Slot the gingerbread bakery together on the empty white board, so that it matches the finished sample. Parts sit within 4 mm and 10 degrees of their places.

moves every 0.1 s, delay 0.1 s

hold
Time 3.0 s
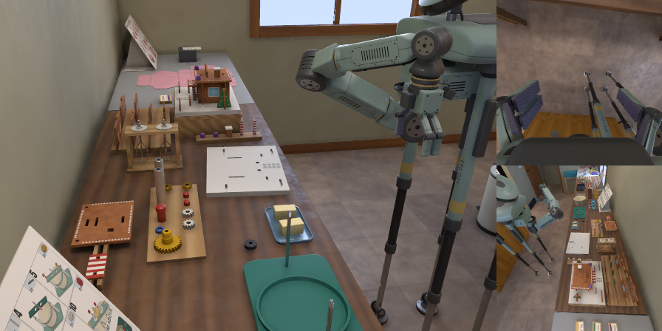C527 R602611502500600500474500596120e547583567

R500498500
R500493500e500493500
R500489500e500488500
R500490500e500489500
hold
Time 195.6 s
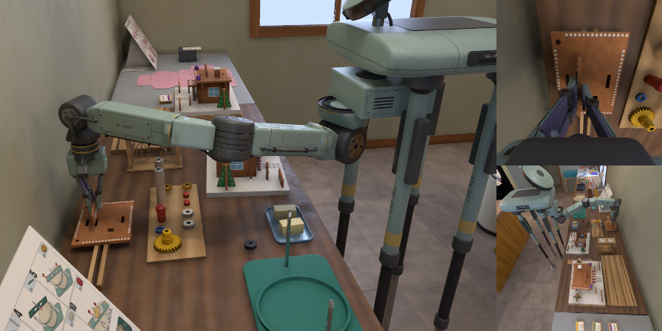C527 R402650494500600500598500519005e491598479

R499501500
R499503499
R499505499
R499506498
R499506498
R499506499
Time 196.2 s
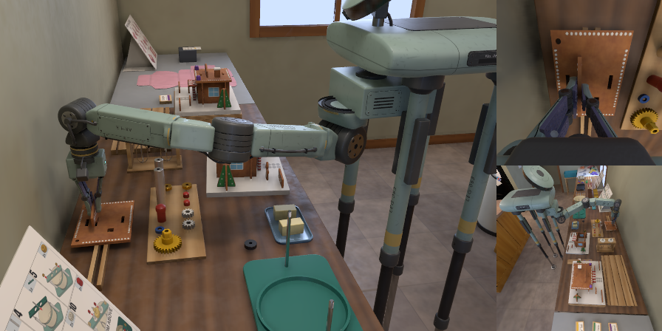C527 R402653493500600500598500518005e491599479

R499506500
R500506500
R500506500
R500506500
R500505500
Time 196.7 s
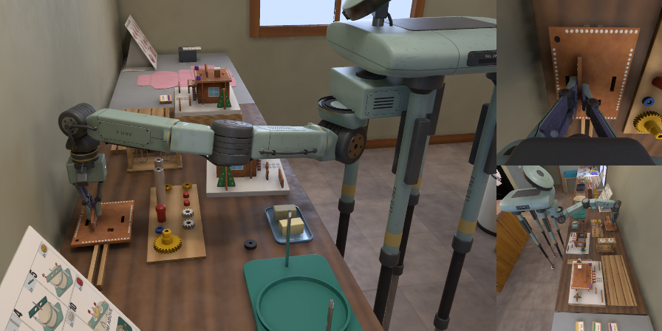C527 R401656493500600500598500519005e491601479

R500503500
hold
hold
R500501500500500500540
R500501500500500500540
R500500500500500500540
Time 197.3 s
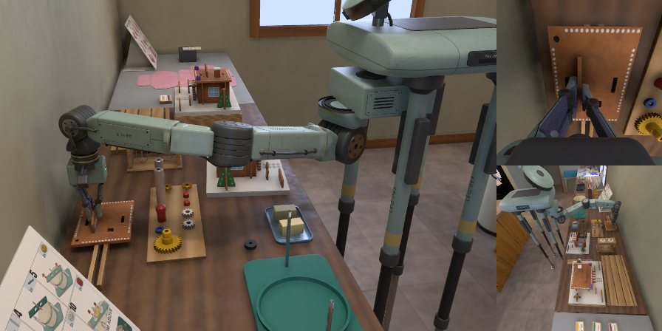C527 R401657493500600499598500519010e491601478

R500500500500500500540
R500500500500500500540
R500500500500500500539
hold
hold
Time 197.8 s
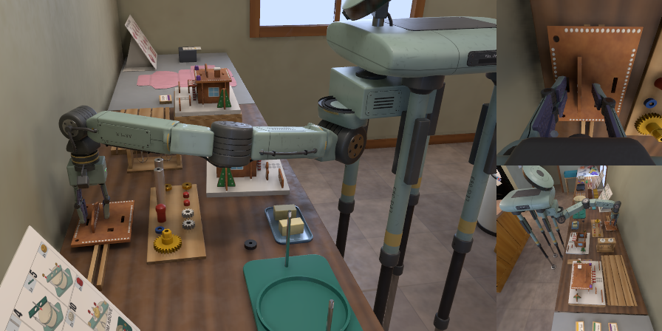C527 R401657493500600499598500519053e491601478

hold
hold
R502500500500500501540
R506500501499500503540
R510500501499500505539
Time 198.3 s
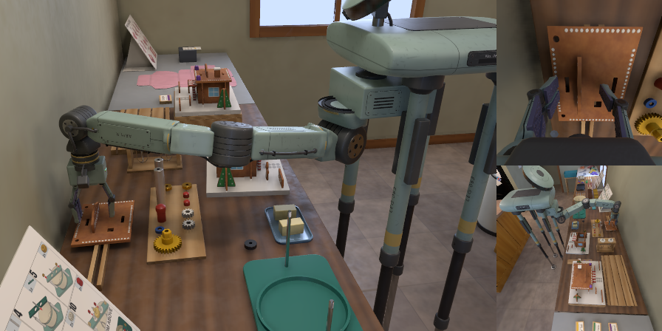C527 R402657493499600499598501519076e492601476

R512501502499500506500
R511501502500500506500
R511501502500500506500
R511501502499500506500
R511501502499500506500
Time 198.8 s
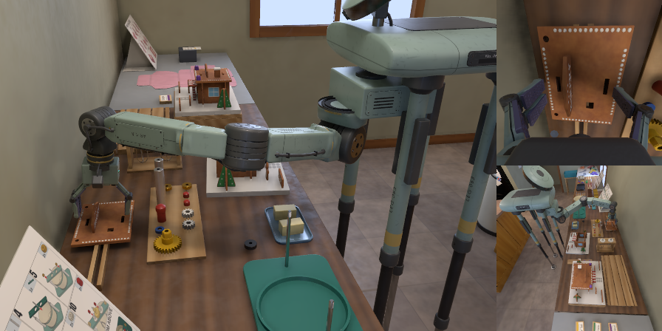C527 R408657494488599497597512518111e502598467

R511500502500501505500
R511500502500501505500
R510502502499500505500
R506506501
R504509501500500501500
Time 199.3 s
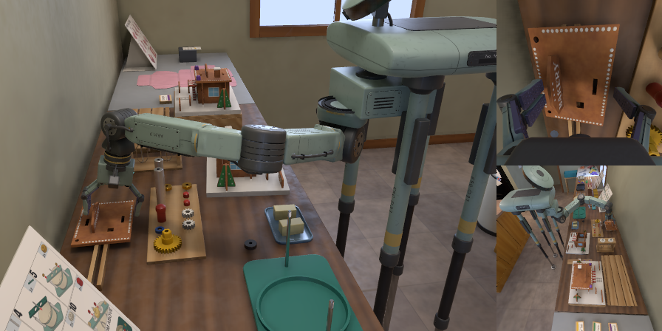C527 R413658495478598495596522518111e509597461

R501511500
R500509500
R500505500
hold
hold
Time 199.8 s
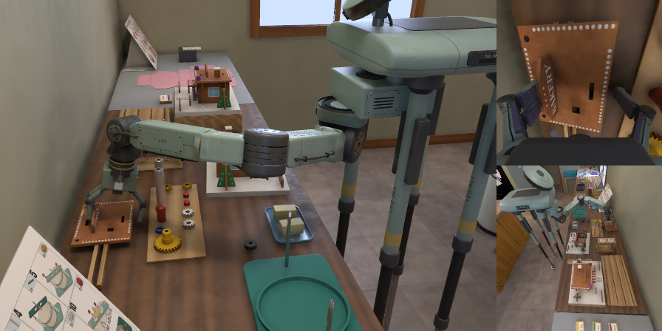C527 R414662495478597496596522518111e509598460

hold
R499500500500500501477
R499500500501500501500
hold
hold
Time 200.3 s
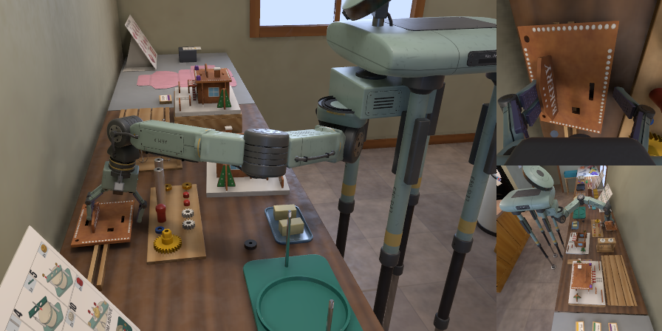C527 R413662495477597496596523518105e510598460

hold
hold
hold
hold
R500486500
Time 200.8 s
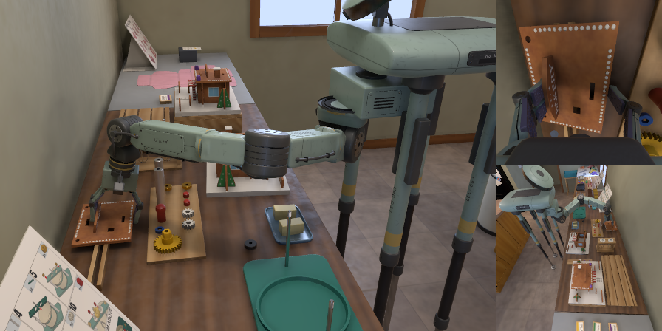C527 R413662495477597497596523518093e510598460

R500473500500500500505
R499475500
R500489500
R500499500
hold
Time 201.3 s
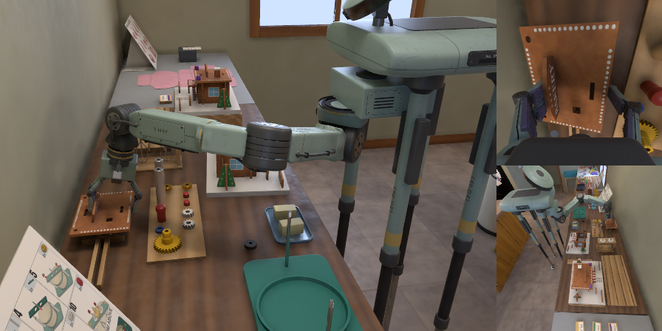C527 R413654495477597497596523518093e510595461

hold
hold
hold
R501477503500503500500
R502454506500506500500
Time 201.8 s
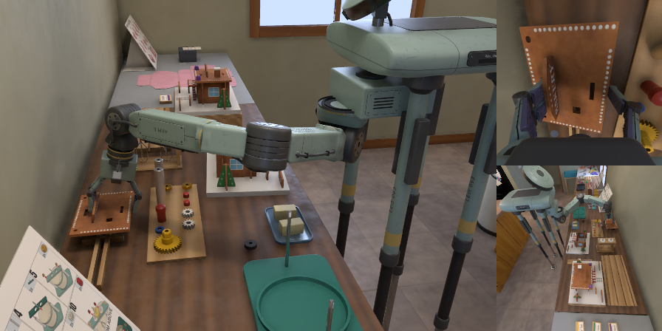C527 R413651495477597497596523516093e510594461

R504442511500511500500
R505448515500515500500e498493505
R506457518500518500500e496501503
R507465519500519500500
R508470520500520500500
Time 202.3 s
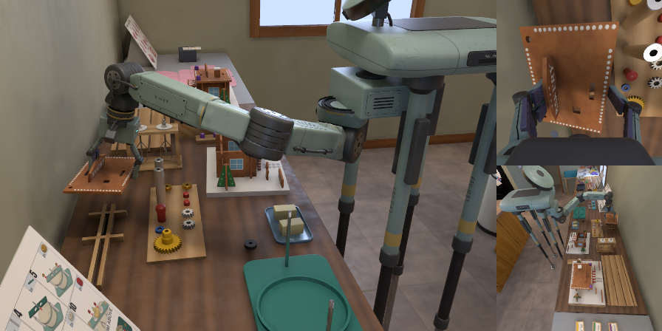C527 R416626503477597503597523490093e510588464

R508476520500519500500
R508481520500520500500
R509484520500520500500
R510486520500520500500
R510487520500520500500
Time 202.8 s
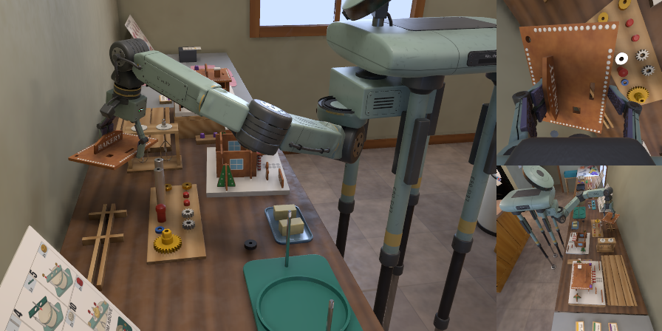C527 R421617513480597511587523457093e508586466

R510489520500520500500
R510491520501520500500
R511492520500519500500
R512493520500519500500
R512494519500520500500
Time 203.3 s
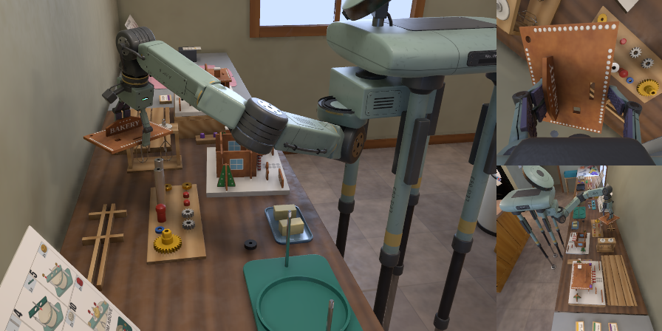C527 R426612524485597517567523429093e506586468

R512495519501520500500
R513496519501520500500
R514497519500520500500e496499504
R514497519500520500500
R513497519500519500500
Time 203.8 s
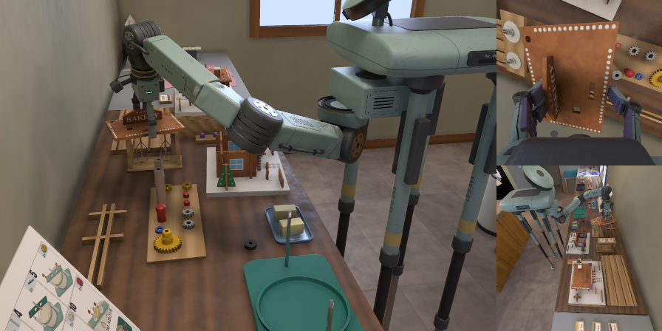C527 R433610534492597521537523410093e504587470

R514499520501519500500
R515500519501520500500
R515500519500520500500
R515500519500520500500
R516501519500520499500
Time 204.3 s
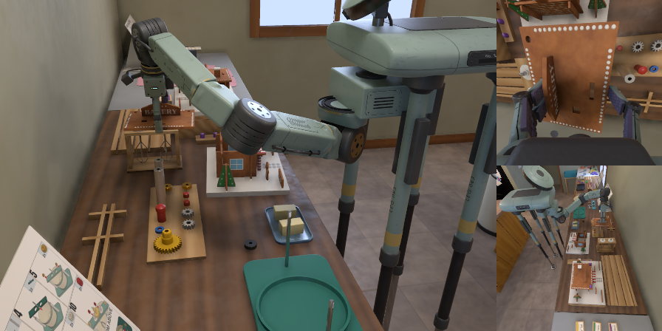C527 R440610544499597523504523403093e500589473

R516501518501520499500
R516502518500519500500
R517502518500519500500
R518502519500520500500
R518503519501520499500e494500508
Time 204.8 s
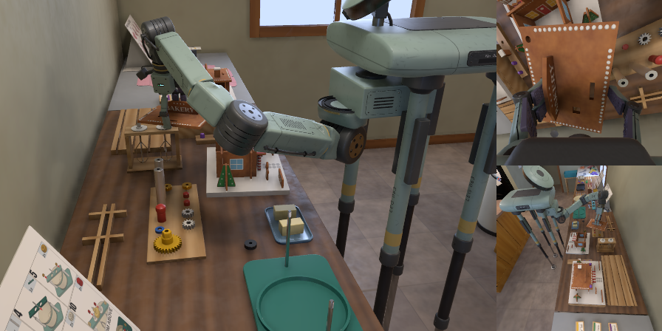C527 R449612553508597522469523408093e495591477

R518504519500520499500
R518504518500519500500
R518505518500519500500e497494508
R519505518501520500500e499491507
R520505518501520499500
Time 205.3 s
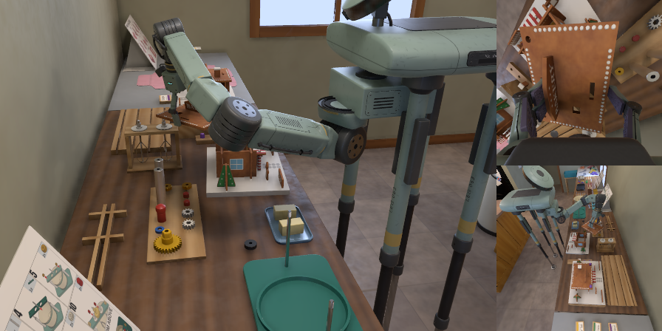C527 R458614563515597517439523424093e493589481

R519506518501519500500
R519507518500519500500
R520507518500520500500
R521508518500520499500
R521509517500519499500e493499513
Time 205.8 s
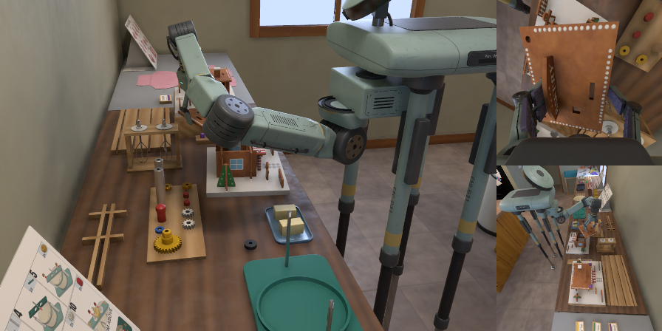C527 R469618572520597511416523451093e488592488

R522510517500519499500e497492512
R521510517500519500500e495495514
R522513518500520500500e491504516
R521515517501519499500e489509516
R518519514501515499500
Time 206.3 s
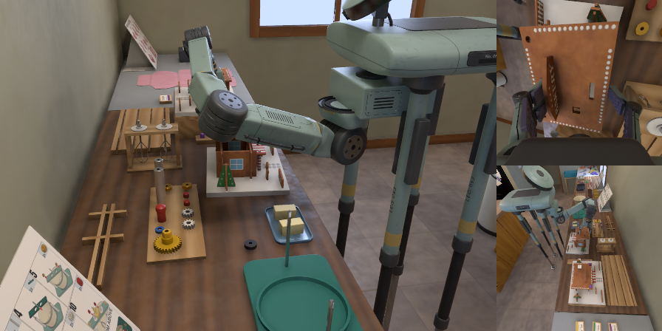C527 R480625581523597503404523483093e484592495

R512519509500510500500
R506513504500505500500
hold
R500499500
hold
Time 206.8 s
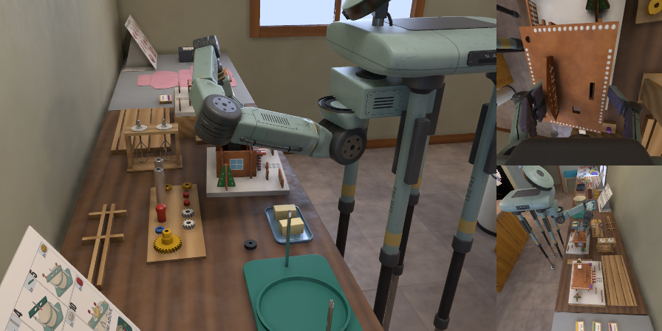C527 R483630584523597501403523492093e482594497

hold
R500501492
R500504484
R500508484e507502483
R501509490e506499488
R501506496e503498495
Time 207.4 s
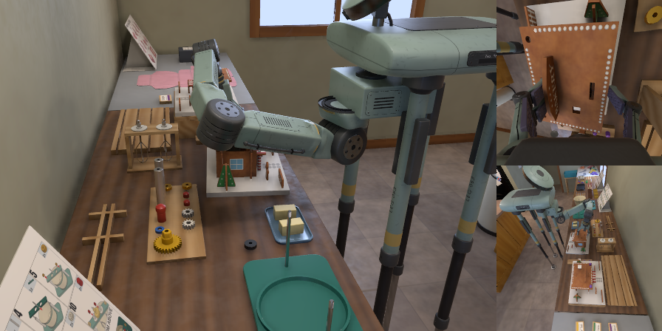C527 R483633579523597501403523491093e485595491

Re501499498
hold
hold
R499501500
R500503500
R500505500
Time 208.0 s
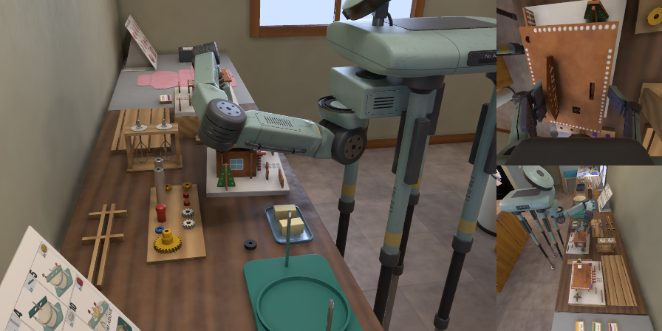C527 R483635578523597501403523491093e485595491

R500505500
R500505500
R500506500
R500506500
R500506499
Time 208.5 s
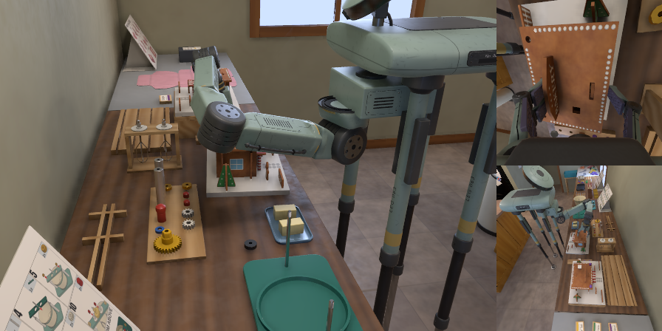C527 R483638578523597501403523491093e485597490

R500505499
R500504500
R500502501
R500501500
R500501500
hold
R500501500500500499518
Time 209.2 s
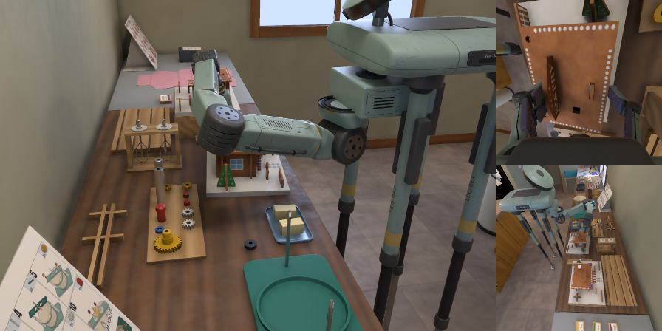C527 R483640578523597501403523491093e485598490

hold
hold
hold
hold
hold
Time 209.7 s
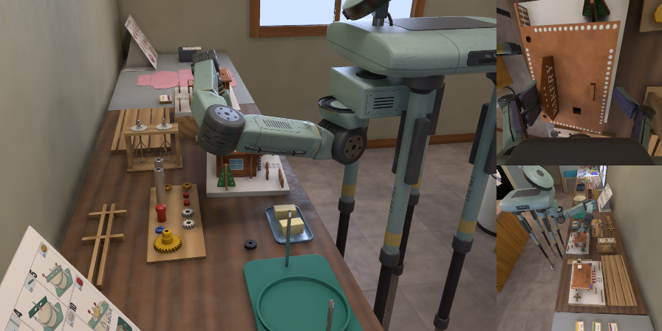C527 R483640578524597501403524491111e485598490

R500497500
R500485500
R499472502
R496466510500499502500
R491469521500499503460
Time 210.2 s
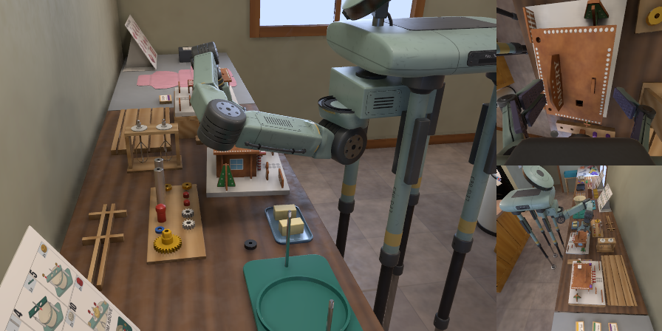C527 R482631580523597502403523491111e485593492

R485484534499499504460
R481500543499498505460
R479511548499498505460
R479515548500498506460
R479518548500498506460
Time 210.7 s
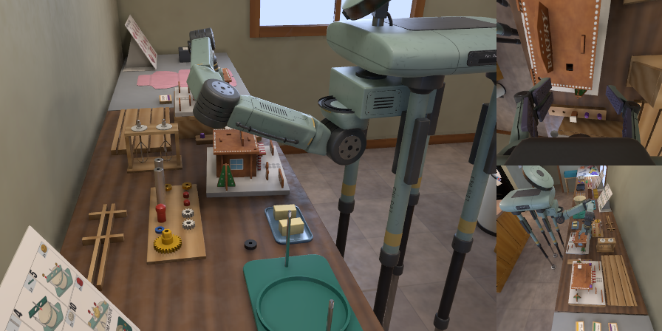C527 R473629600516599501402516488082e480588513

R479520547500498506460
R480522545500498506463
R480523546500498506500
R480524545500498506500
R481526544500498506500
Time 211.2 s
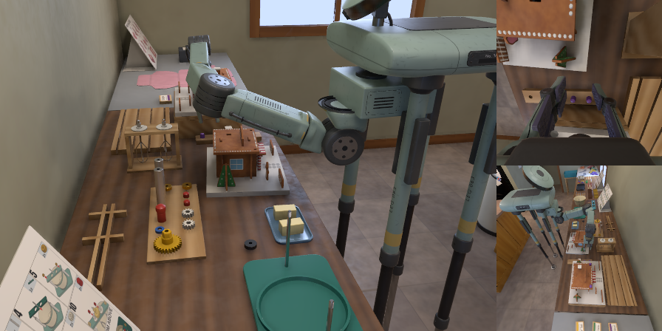C527 R463640624507600500401507485036e477591537

R482527540500498506500
R485527535501498505500
R489526523501499504500
R494523513
R497514505
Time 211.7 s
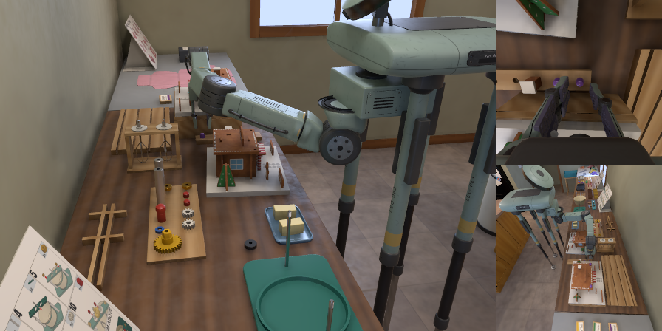C527 R456653639501600499402500482036e478598552

hold
R500501500
hold
hold
R500502500
R500509499
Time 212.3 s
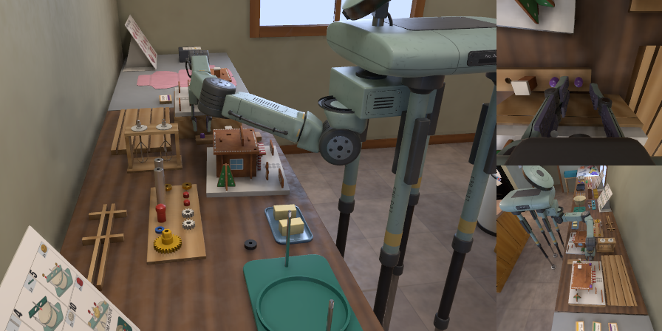C527 R456654639500600500402500482036e478598552

R500516499
R500518499
R501515500
R501509500
hold
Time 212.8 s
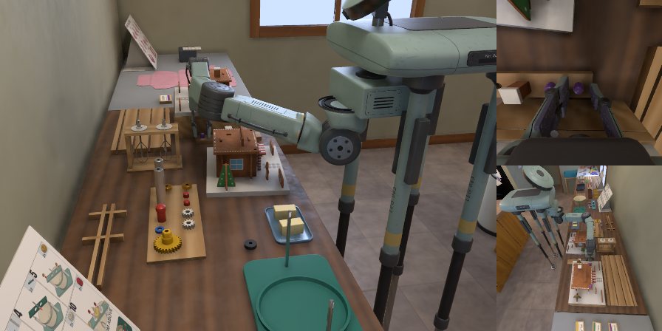C527 R456661639500600500402500482036e477602551

hold
R500500500500499500464
hold
hold
hold
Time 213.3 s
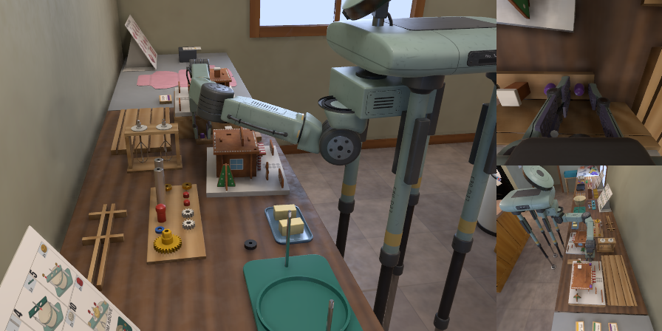C527 R456661639500600500402500481024e477602551

hold
hold
hold
hold
hold
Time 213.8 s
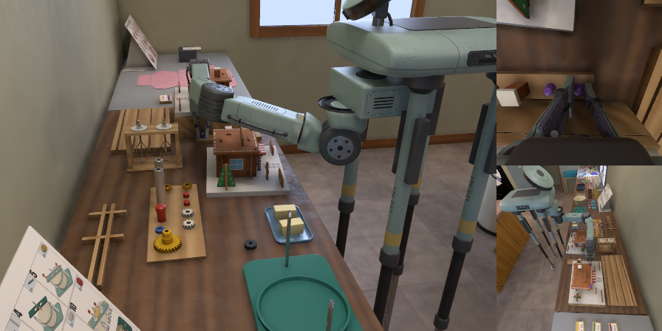C527 R456661639500600500402500481015e477602551

hold
R500485499500501500500
R502470497500502500500
R508460487500508501500
R514462476500514500500
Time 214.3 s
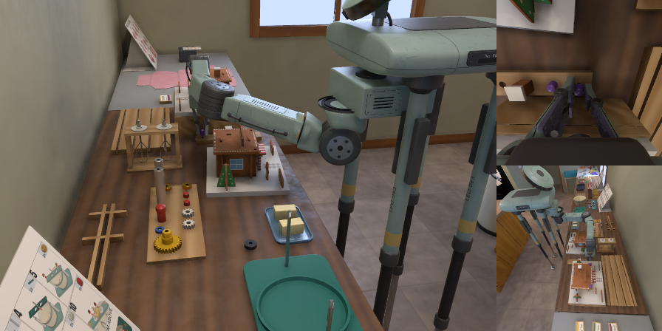C527 R457653638500600500401500484015e477597549

R518465470500518500500
R520469468499520499500
R521471467499521499500
R521473466499520499500
R521476467499519499500
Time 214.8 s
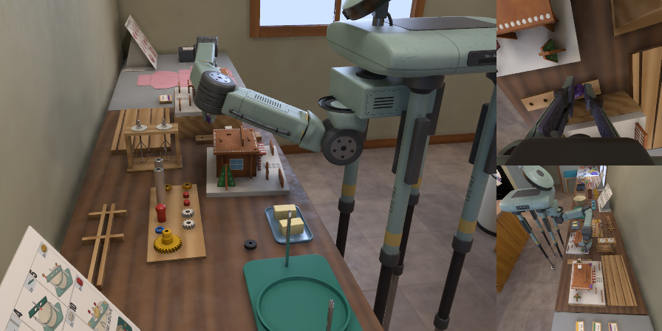C527 R466637622499600501401499517015e478588531

R520478468499520499500
R521478467499521499500
R521479466499520500500
R521481467500520500500
R521482467499520499500
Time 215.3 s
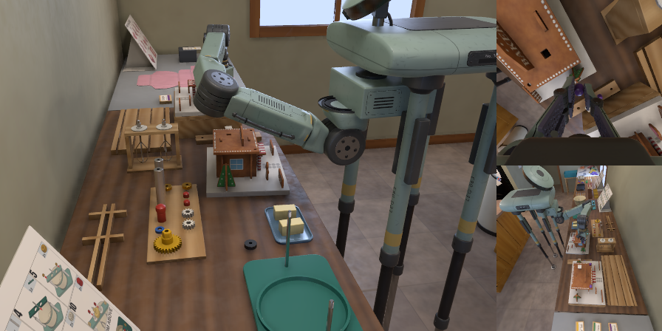C527 R477625606498600500413498550015e481585516

R520484467499520499500
R520485467499520499500
R521487467499521499500
R521488468499520499500e507502474
R521490467499520499500e512497471
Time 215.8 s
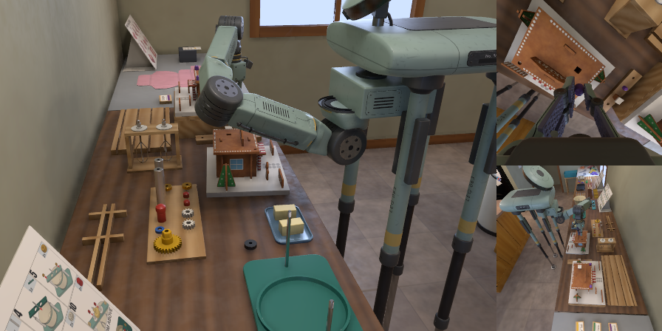C527 R488617589499600501436499577015e484586502

R521492466500520499500e513499470
R520496467500520499500e515499469
R520500468499520499500e515500469
R521505467499520499500e518501467
R521512468499520499500e518505467
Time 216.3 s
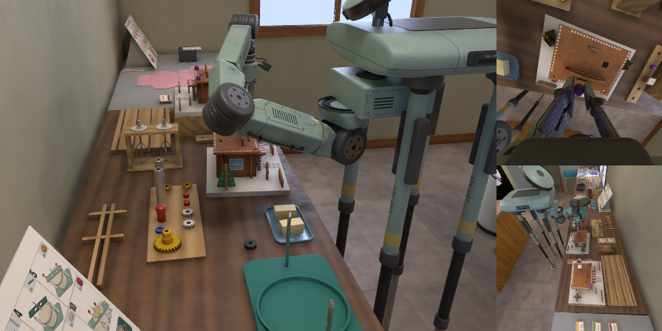C527 R499615572499600501467499594015e492586486

R518525472500518499500e520508466
R514535478500514499500e514516472
R508536487500508499500e506519482
R503530495
R501518499
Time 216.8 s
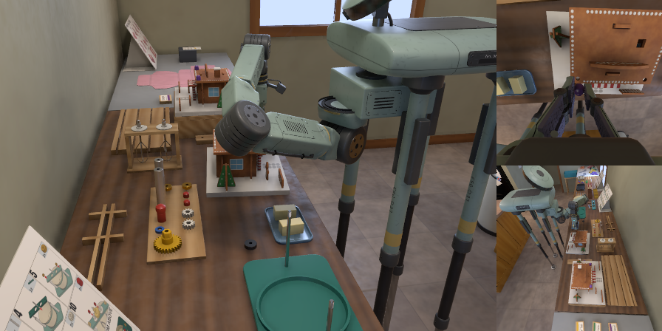C527 R506629561500600501491499600015e497593474

hold
hold
hold
R499501500
R499503500
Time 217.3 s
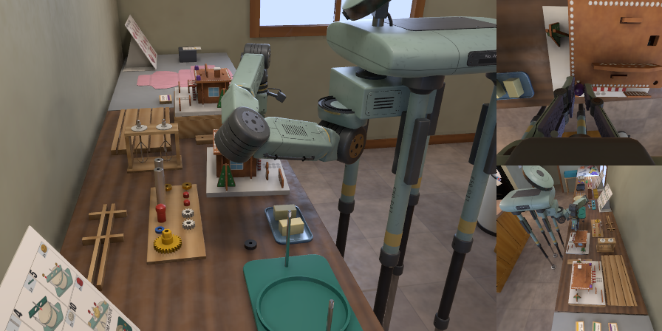C527 R506632561500600501490499600015e497594473

R499505500
R499506500
R499506500
R500506499
R500506499
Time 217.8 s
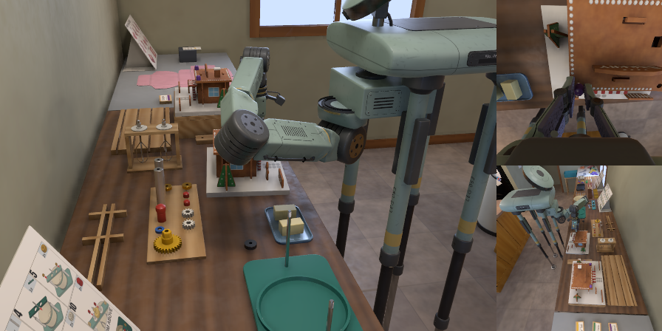C527 R505635561500600501490499600015e497596473

R500506500
R500506500
R500505500
hold
hold
R500500500
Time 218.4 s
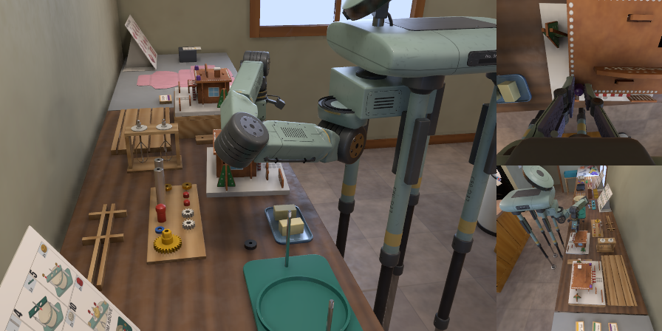C527 R505637561500600501490499600015e497597473

hold
hold
hold
R500500500500500500520
hold
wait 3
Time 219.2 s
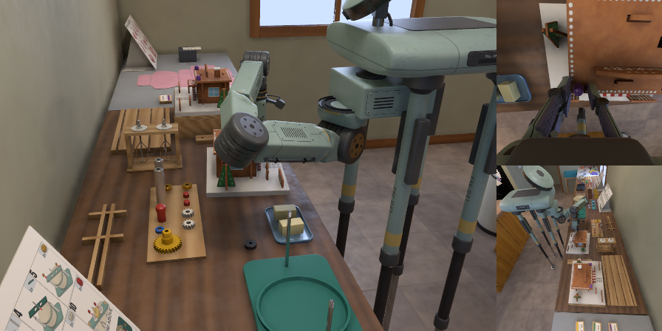C527 R505637561500600501490499600036e497597473

hold
R500496500
R500484501
R498471505500502501500
R493465516500508501500
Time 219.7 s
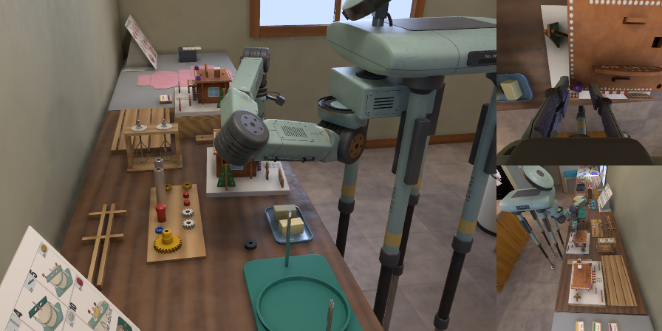C527 R505631561500600501491499600035e497594474

R488467527500513500500
R484477536499517500500
R482487540499519500495
R481495542500519500500
R481500543501519500500
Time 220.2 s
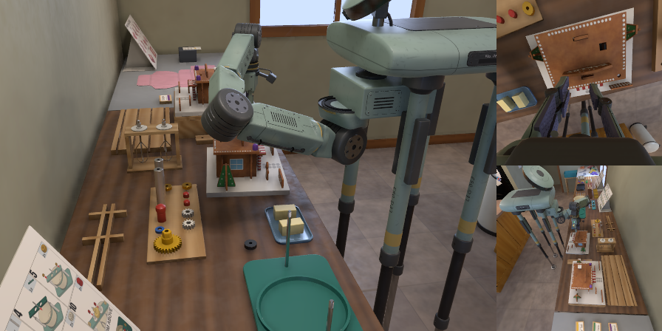C527 R497620579500600500520500598031e486589494

R481503542501519501500
R481505542500520501500
R481507542500520501500e493493536
R481509542501519501500e497490532
R481511542501519501500e495498534
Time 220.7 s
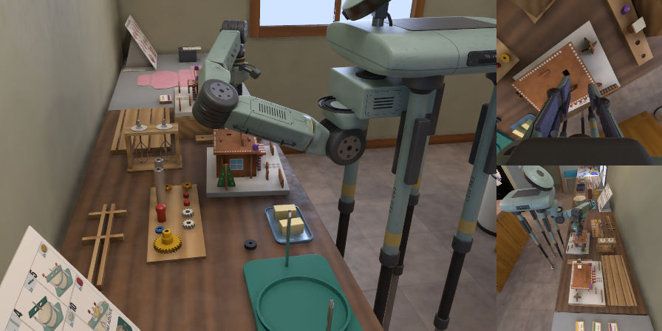C527 R487623600500600500552500585030e480588514

R481513542501520500500e492508537
R481516542501520500500e492513538
R481517542501520501500
R481520542501520501500
R481523542501519501500
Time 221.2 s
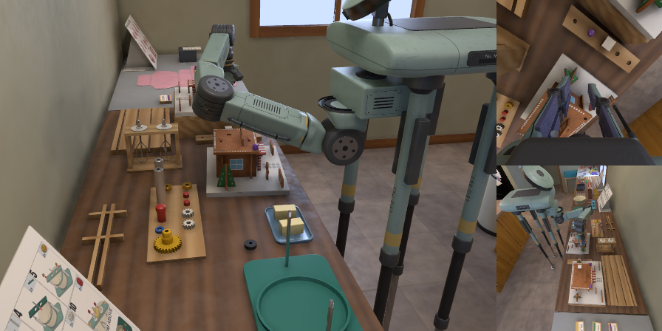C527 R478630621501600500578499563030e476593534

R481528542501519501500
R482532540501519501500
R484536534501516501500
R488538526501512501500
R493536516501507501500
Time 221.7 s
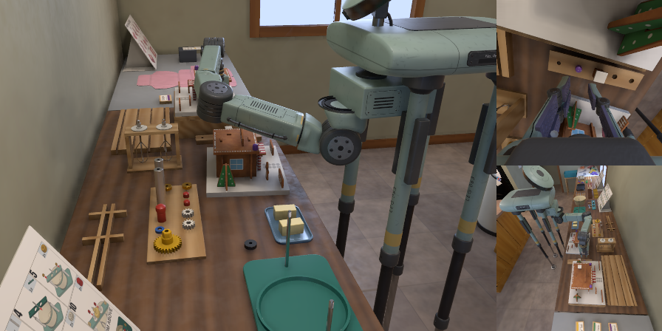C527 R469647640501600500593499537030e477603551

R497528507500504501500
R498515502
hold
hold
hold
R500509499501499500500
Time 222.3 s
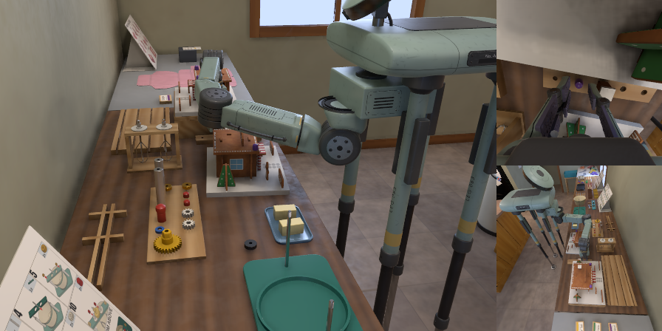C527 R468654642500600500594500534030e476606552

R501517498
R500519498
R500514500
R500509500
hold
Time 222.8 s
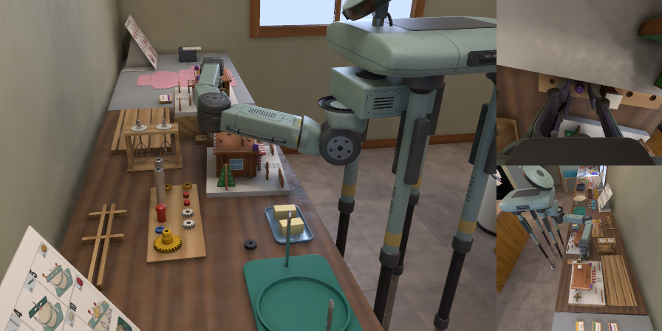C527 R469661641500600501594499535030e475610551

R500500500
R500500500500500500469
hold
hold
hold
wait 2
